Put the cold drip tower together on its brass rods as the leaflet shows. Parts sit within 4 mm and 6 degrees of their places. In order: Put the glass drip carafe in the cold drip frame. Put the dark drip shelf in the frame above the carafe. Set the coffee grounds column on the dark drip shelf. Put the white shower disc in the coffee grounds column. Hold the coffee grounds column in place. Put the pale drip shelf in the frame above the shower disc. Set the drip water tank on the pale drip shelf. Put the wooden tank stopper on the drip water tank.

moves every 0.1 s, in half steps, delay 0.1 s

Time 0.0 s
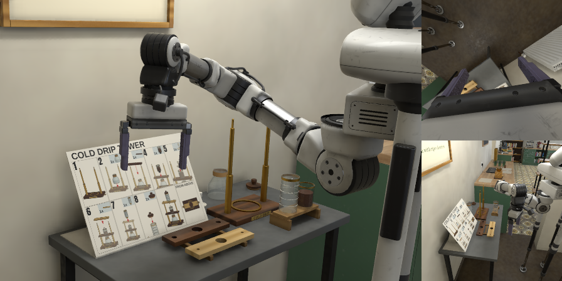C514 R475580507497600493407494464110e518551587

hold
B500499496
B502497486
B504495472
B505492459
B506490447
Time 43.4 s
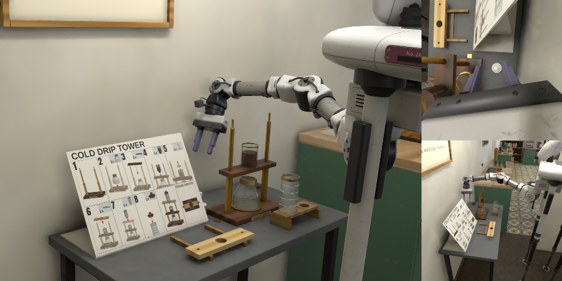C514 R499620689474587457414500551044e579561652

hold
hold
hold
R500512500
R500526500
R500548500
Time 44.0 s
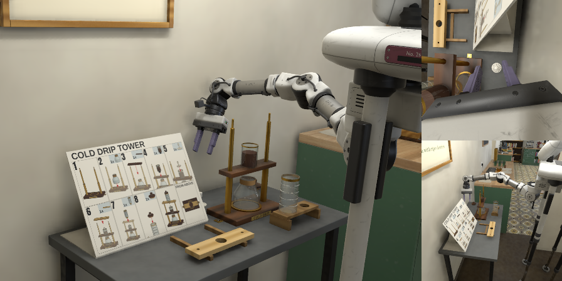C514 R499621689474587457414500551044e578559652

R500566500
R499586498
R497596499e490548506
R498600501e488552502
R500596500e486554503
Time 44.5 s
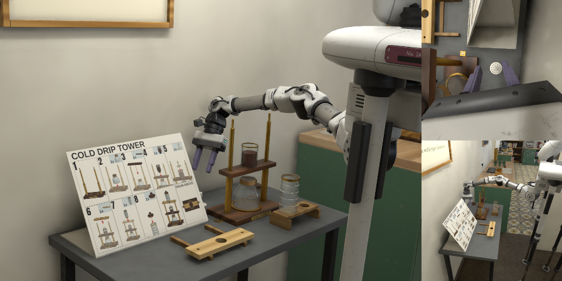C514 R498639689475587457414500551044e577569653

R500582500e492552501
R500564500e496548501
R500544500
R500532500
R500516500
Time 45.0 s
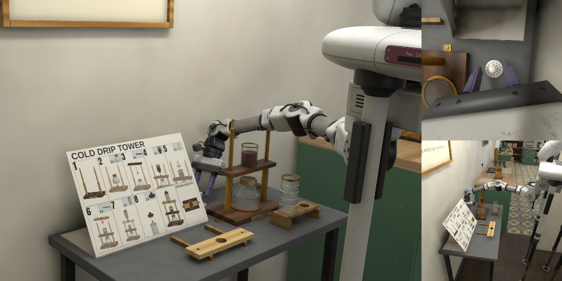C514 R498659689474587457414500551044e575582654

hold
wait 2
R500500500500500500460
R498500501500500500460
R500500500500500500460
hold
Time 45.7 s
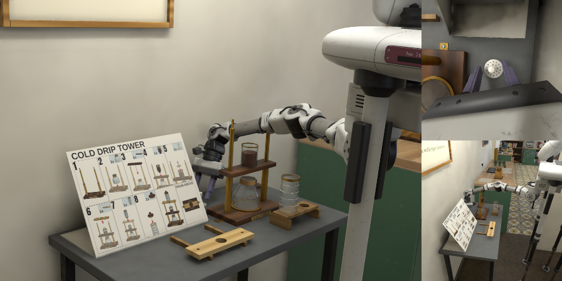C514 R498661689474587457414500551044e574583653

hold
R500498500500500500466
hold
hold
hold
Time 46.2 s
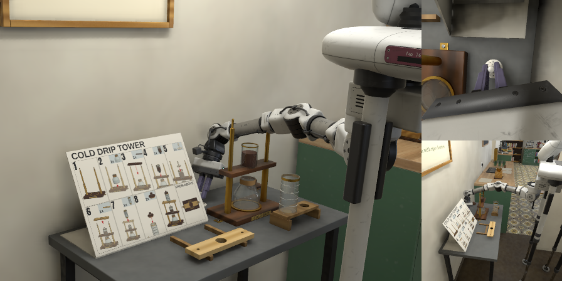C514 R498661689474587457414500551013e574583653

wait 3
R498488501
R496472500500504500500
R486452497500512500500
R476436494500520500500
R472420494500528500500
R474412495500534500500
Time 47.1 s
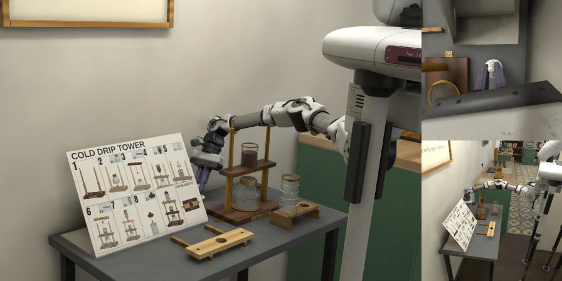C514 R495652688471587459418500557013e577576654

R481410496500538500500
R489414498501540502500
R497418499501538502500
R504420499498538501500e545436489
R507424502498538501500e550450490
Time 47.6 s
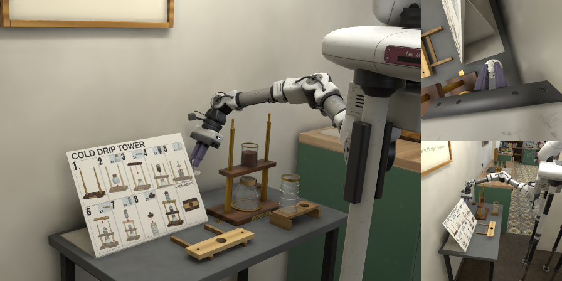C514 R491629687459587472442499581013e587557653

R511428502500538500500e552460491
R518432502500538500500e556464489
R522432502500538500500e555464487
R527434503500538500500e554466486
R530436501498538501500e554468484
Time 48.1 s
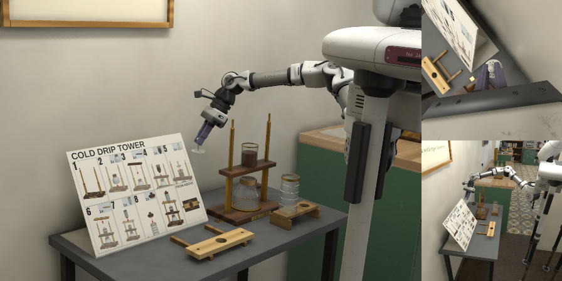C514 R495610688452587487473499596013e600546650

R536440499498538501500e555468481
R540442499500538500500e554470479
R547446499500538500500e555472477
R551450498500538500500e556476474
R557454493500538500500e560478473
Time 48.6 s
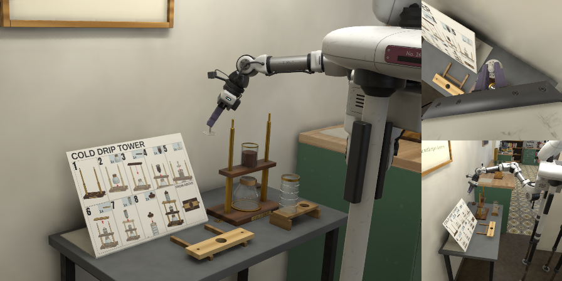C514 R505595688450586504508499600013e615537645

R563458491499538498500e562482472
R570466488497538499500e565486469
R575478484498538501500e569492467
R581498477500538500500e573502468
R580516474500536500500e571514473
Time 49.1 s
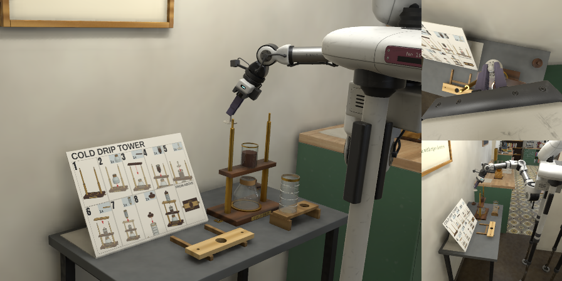C514 R522585685454586521541500591013e632533637

R564540476500532500500e559530486
R542552482500526500500e541540501
R521550488499516498500e523546515
R509538495499510498500e510544520
R502522499e503528514
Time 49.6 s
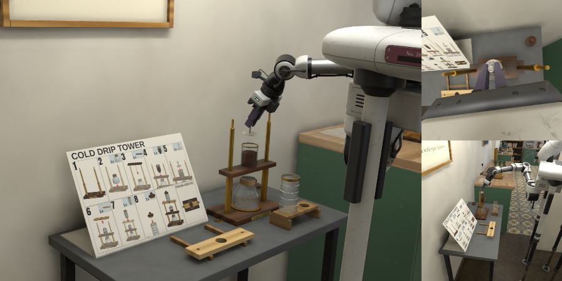C514 R537594680461586532563499578013e646540634

hold
hold
hold
hold
R500510500e504514505
R502520499498500501500e506528510
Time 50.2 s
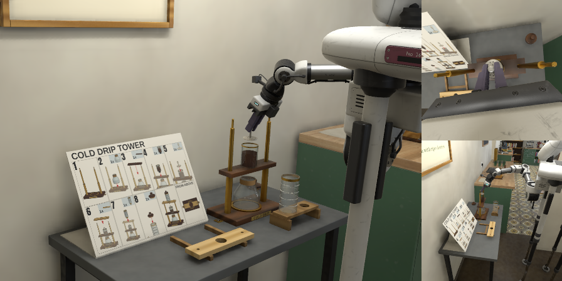C514 R537597680462586533565499576013e646544636

R502524499e507534512
R500520500e504528511
R499518498e503520507
R499516498
R500522500
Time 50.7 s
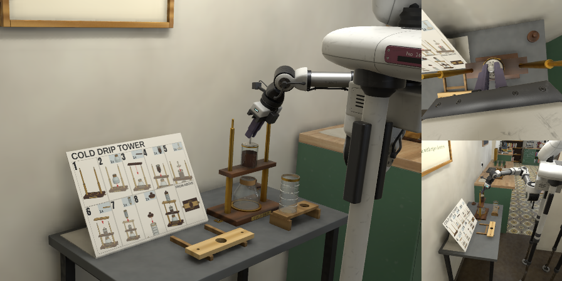C514 R537603680462587532565500576013e647551639

R498526501
R500524500
R500518500
R500510500
hold
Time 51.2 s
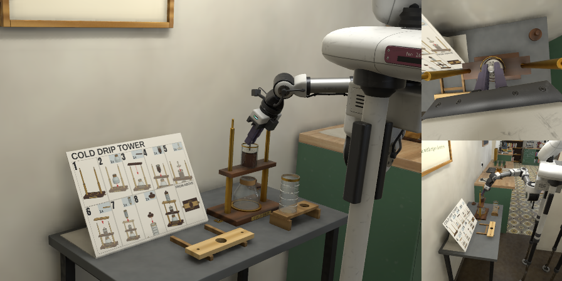C514 R537608680462587532565500576013e647553640

hold
hold
R500500500500500500531
hold
hold
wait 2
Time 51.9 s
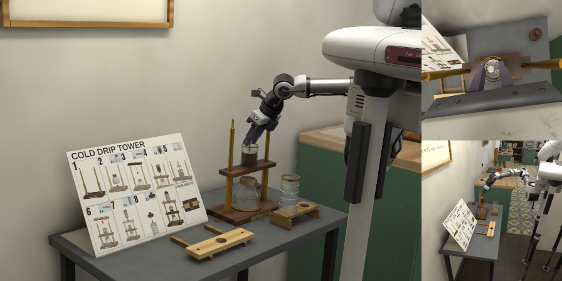C514 R537608680462586532565500576031e647553640

hold
hold
hold
hold
hold
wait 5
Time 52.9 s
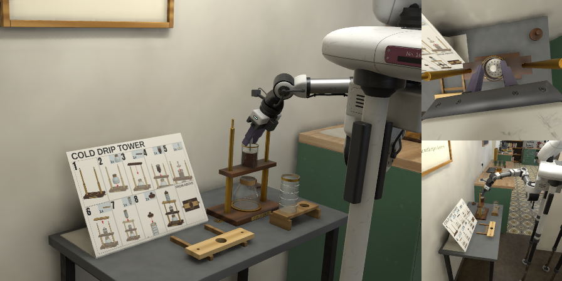C514 R537608679461586532565501576038e648553640

hold
hold
hold
R505492496
R511478489
R515460477501494497500
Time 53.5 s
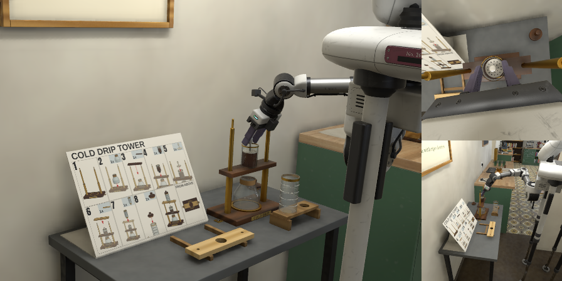C514 R538607679462587532565500576044e648553639

R515452462500486496500
R508454437501476491500e514498491
R498464417499470487500e503512503
R489480410501466485500e491506510
R483496410501466485500
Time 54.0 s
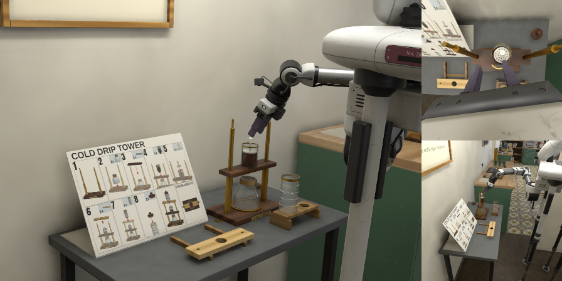C514 R540597666462589527552496585044e651551636

R479510416501464485500
R474520422501464485536
R475524428501464485500
R474528431501466485500
R475532435501466485500
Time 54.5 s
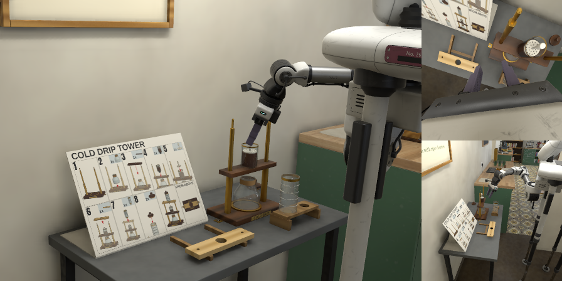C514 R535599645468593517522490597044e644549640

R475536439499464485500
R474538444499464485500e444516532
R475540445499466485500e436538540
R475540445499466487500e432538535
R475544445499464487500e431524526
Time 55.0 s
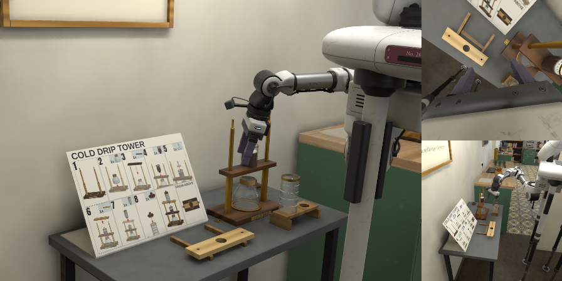C514 R528609629477597508489489599080e629552648

R476546447499464487500
R474550450499464485500
R473554452499466485500
R473558452501466487500
R473564452501466487500
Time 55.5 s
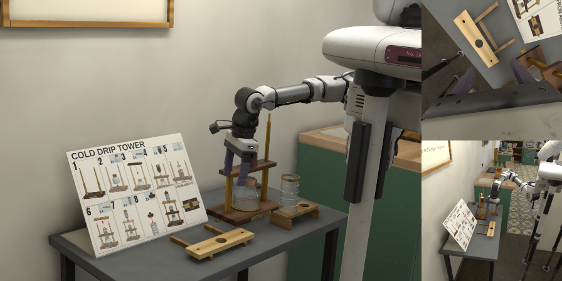C514 R521622616488599502457493590080e609557654

R474570454499466487500
R478574464498468490500
R484570474499474492500
R492556484500484494500
R497538493501492497500
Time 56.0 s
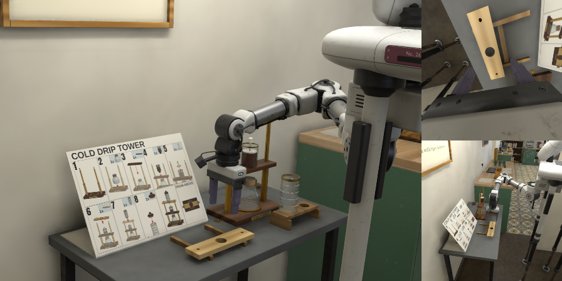C514 R515640605498600500433499574080e590564655

R500518500
hold
R500500500500500500500
hold
R500500500
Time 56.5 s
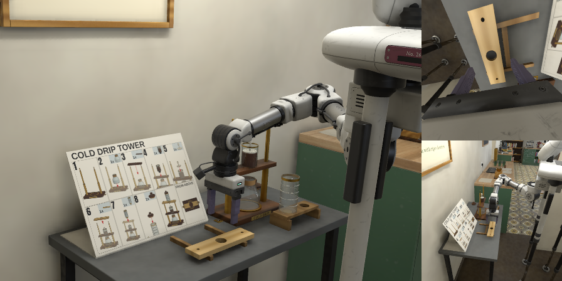C514 R515645605499600501430499571080e587567655

hold
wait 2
R500512500
R500528500
R501550502
R501566502
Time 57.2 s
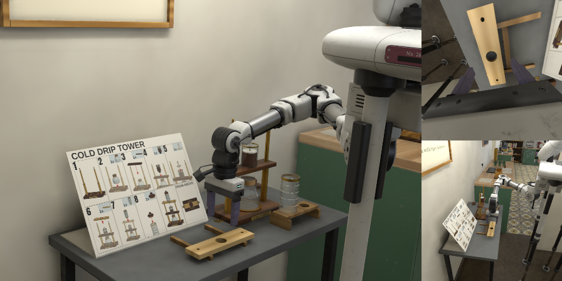C514 R515648605500600501430499571080e586568655

R502570499
R501562497
R500548500
R500534500
R500518500
